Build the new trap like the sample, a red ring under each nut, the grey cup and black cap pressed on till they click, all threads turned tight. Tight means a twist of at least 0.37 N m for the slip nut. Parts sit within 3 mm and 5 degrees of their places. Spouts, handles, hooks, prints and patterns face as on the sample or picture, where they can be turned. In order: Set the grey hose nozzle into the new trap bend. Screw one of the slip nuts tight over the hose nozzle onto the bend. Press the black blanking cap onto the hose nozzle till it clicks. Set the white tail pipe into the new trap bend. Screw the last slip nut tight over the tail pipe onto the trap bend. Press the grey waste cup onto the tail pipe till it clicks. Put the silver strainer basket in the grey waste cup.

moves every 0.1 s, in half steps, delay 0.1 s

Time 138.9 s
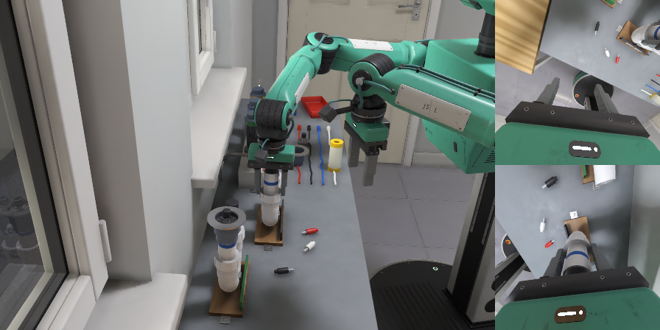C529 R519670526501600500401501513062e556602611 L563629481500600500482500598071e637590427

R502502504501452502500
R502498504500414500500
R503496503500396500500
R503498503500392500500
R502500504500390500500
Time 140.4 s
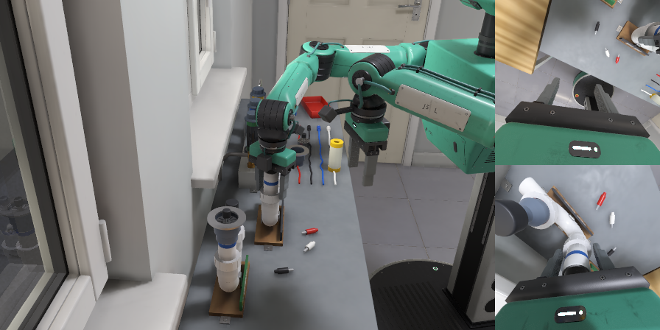C529 R519670526500600500586500449061e555609613 L563629481500600500482500598071e637590427

R502500504502390499500
R503498501499390498500
R503496501499392498500
R503496501500392500500
R503498501500392500500
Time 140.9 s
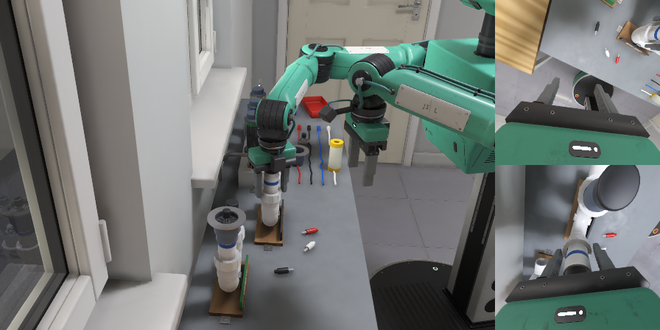C529 R519670526500600500588500548061e555611613 L563629481501600500482500598071e637590427

R502498504500392500500
R502498504500392500500
R502498504500390500500
R503498501502392499500
R503498501502392499500
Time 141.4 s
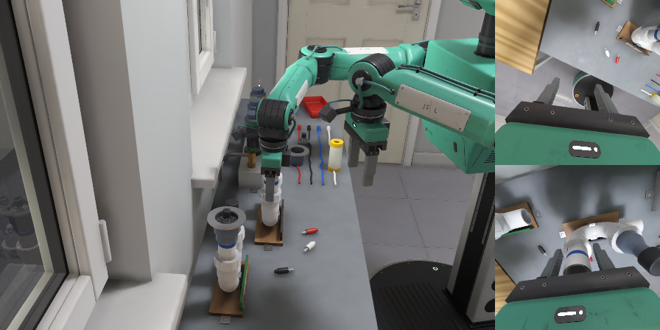C529 R519670526499600500502500600061e554612614 L563629481501600500482500598071e637590427

R503498501499392498500
R502498504499392498500
R502496504500400500487
R501496502500438500500
R501498502500486500500
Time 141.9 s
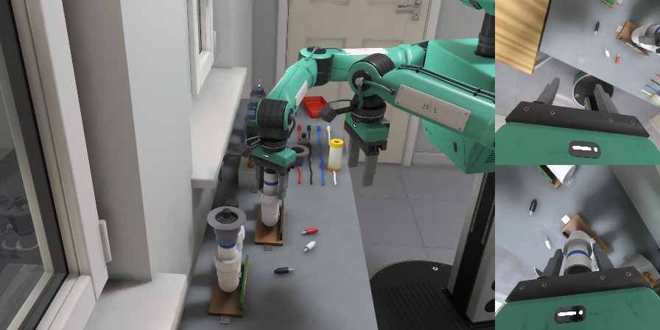C529 R519669526500600500419500559054e554613614 L563629481501600500482500598071e637590427

R503498501501540502500
R503498501501582502500
R503498501498600501493
R503498501499602503500
R503498501501602502500e504492494
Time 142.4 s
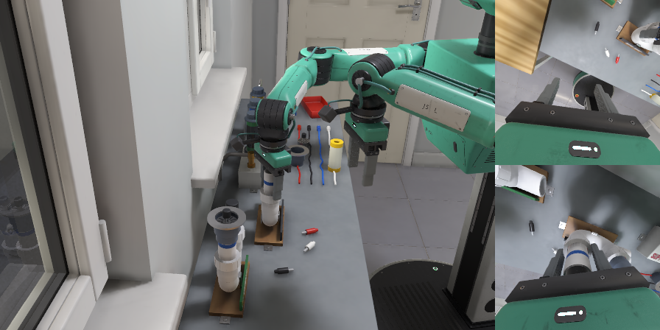C529 R519670526500600500465500594054e554613613 L563629481501600500482500598071e637590427

R501498502500602500500
R501498502500602500504
R502498504501602502500
R502498504501602502500
R502498504500602500500
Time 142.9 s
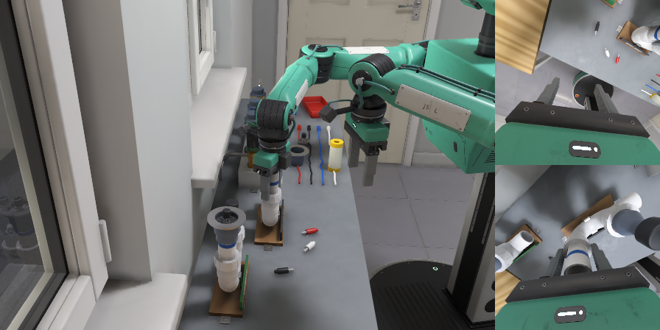C529 R519670526500600500558500582054e555611613 L563629481501600500482500598071e637590427

R502498504499602503500
R502498504499602503500
R503498503499602503500
R503498503499602503500
R503498503501602502500
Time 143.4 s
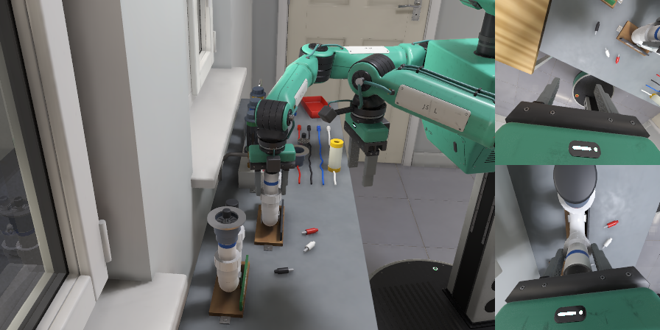C529 R519670526501600500600499498054e555610613 L563630481501600500482500598071e637590427

R503498503501602502500
R504498505501602502500
R504498505501602502500
R504498505501602502500e502488490
R504498505501602502500
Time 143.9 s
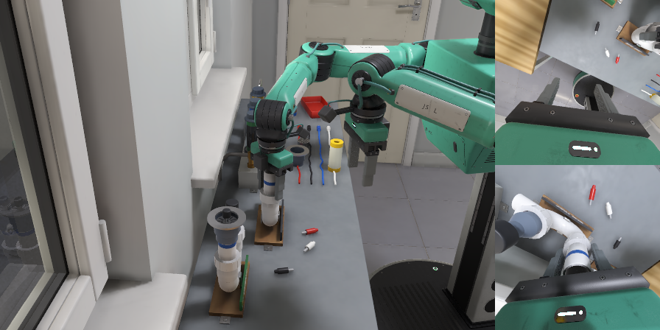C529 R519670526501600499554499416054e555609613 L563630481501600500482500598071e637590427

R503498503501602502500
R505498502503602501500
R505498502502602499500
R505498502502602499500
R505498502500602500500
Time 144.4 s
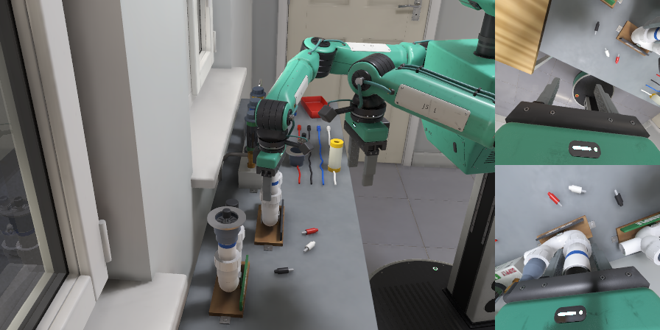C529 R519670526500600499461499408054e555606613 L563629481501600500482500598071e637590427

R505498502500600500500
R503498503500600500500
R503498503500594500500
R503498501500560500500
hold
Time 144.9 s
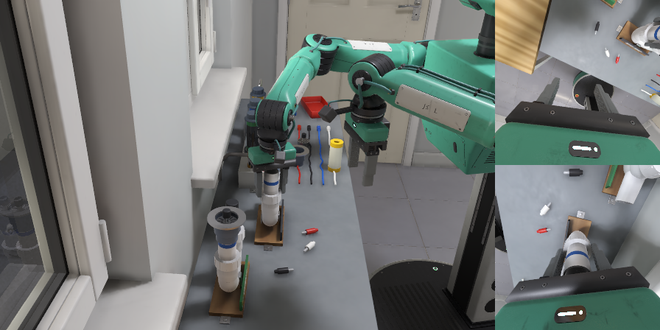C529 R519670526500600500404500473054e556604612 L563629481501600500482500598071e637590427

R503498501
R503498501500500500500
hold
R503498501500506500500
R503498501500542500500
R503498501500574500500
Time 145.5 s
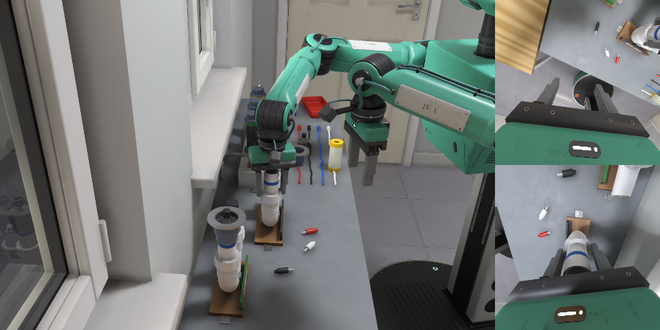C529 R519670526500600500401500484054e556603612 L563629481501600500482500598071e637590427

R503498501498556501500
hold
hold
hold
R503498501500498500510
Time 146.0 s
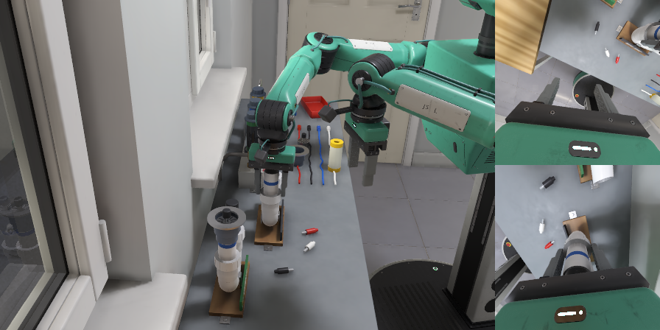C529 R519670526500600500401500516054e556602612 L563629481501600500482500598071e637590427

R503498501500490500507
R501498502500456500500
R502498504500418500500
R502498504500402500500
R502498504500398500500
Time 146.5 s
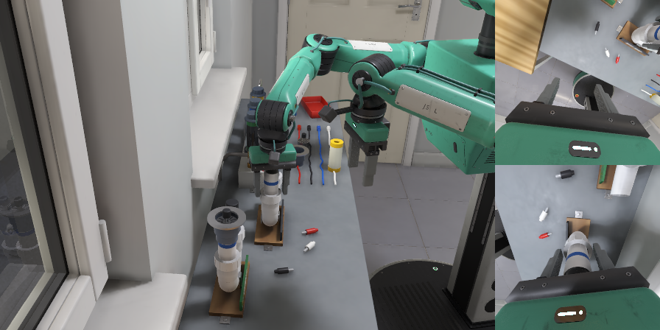C529 R519670526500600500404500473061e556603612 L563629481501600500482500598071e637590427

R502498504499398498500
R503498503499398498500
R501498502500398500500
R503498501500398500500
R503498501500398500500
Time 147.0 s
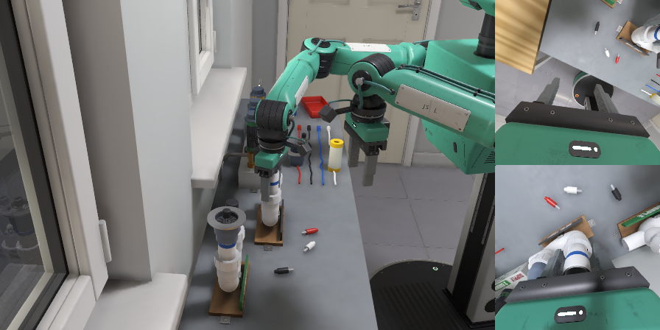C529 R519670526500600500468500405061e555606613 L563629481501600500482500598071e637590427

R502498504500398500500
R502498504500398500500
R503498501500398500500
R503498501500398500500
R503498501500398500500
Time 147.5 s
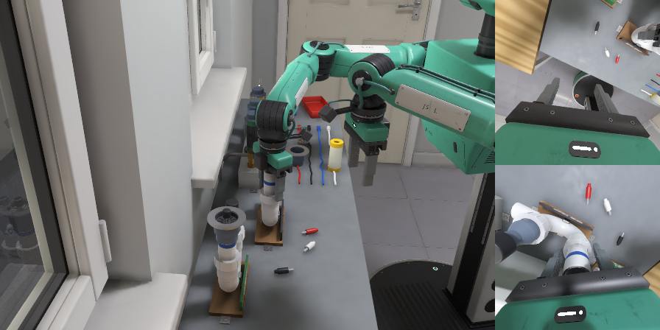C529 R519670526500600500561500421061e555609613 L563629481501600500482500598071e637590427

R502498504500400500500
R502498504499398498500
R502498504499398498500
R503498501500398500500
R503498501500398500500
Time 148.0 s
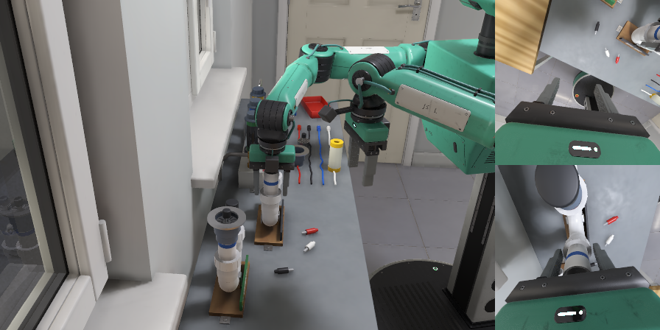C529 R519670526500600500600500506061e555610613 L563629481501600500482500598071e637590427

R503498501500400500500
R501498502500398500500
R502498504500398500500
R502498504500398500500
R503498501502398499500
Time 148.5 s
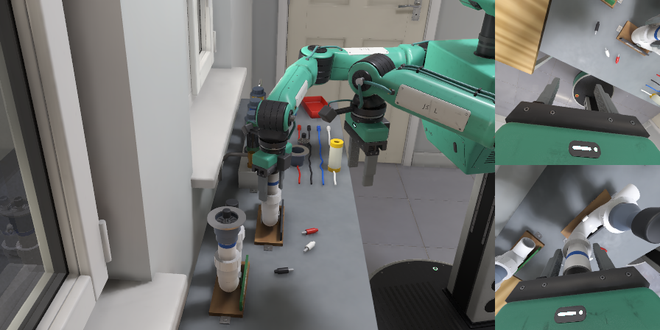C529 R519670526500600500552500586061e554612613 L563629481501600500482500598071e637590427

R503498501502398499500
R503498501500398500500
R502498504500398500500
R502498504500398500500
R501498502500398500500
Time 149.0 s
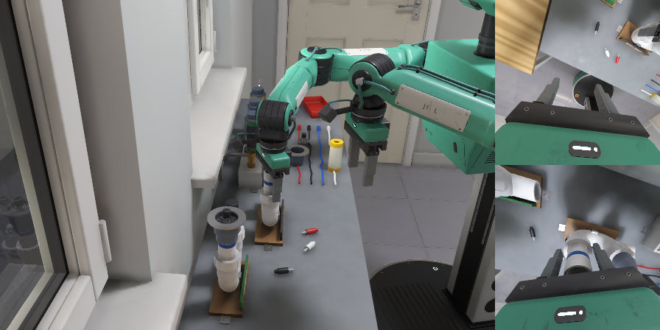C529 R519670526499600500458500591061e554613613 L563629481501600500482500598071e637590427

R503498501500406500487
R503498501502444499500
R502498504500488500500
R503498501500540500500
R503498501500584500500
